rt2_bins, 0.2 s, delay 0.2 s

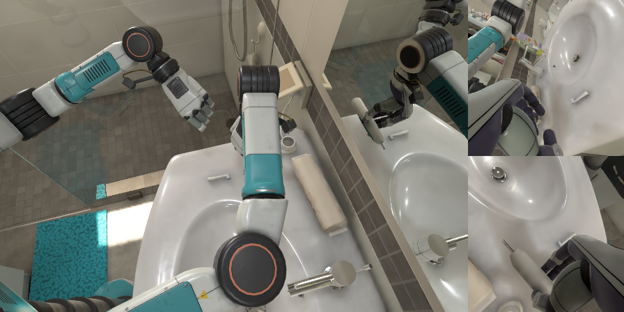R 614 -279 1005, 48 -29 -83, -73 40 -56, 24, tips 16 28 121, 21 67 123, 4 66 123, -13 63 119, -28 63 108. L 587 -115 1034, 24 -30 -92, 50 86 -14, 9, tips 18 -28 104, 17 -68 105, 6 -36 87, -9 -31 78, -18 -32 70. Camera 262 -409 1633, 41 25 -88, 51 -86 -1

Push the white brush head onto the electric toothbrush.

0 140 128 133 117 124 135 230 128 128 128 128 128 128 128 128 128 128 128 128 128 128 128 121 120 121 133 126 120 229 128 128 128 128 128 128 128 128 128 128 128 128 128 128 128
